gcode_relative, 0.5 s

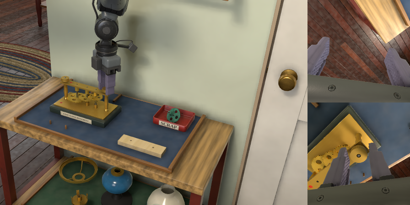R 384 -437 128, 0 0 -100, -56 -83 0, 34. L 393 -11 218, -2 -16 -99, -79 -60 11, 94. Base. Camera -637 -917 723, 83 26 -50, 33 -94 6

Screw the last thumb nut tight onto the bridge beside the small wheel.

T1 G91 G1 X0.4 Y0.0 Z0.3 A0.1 B-0.2 C64.2 S34.5
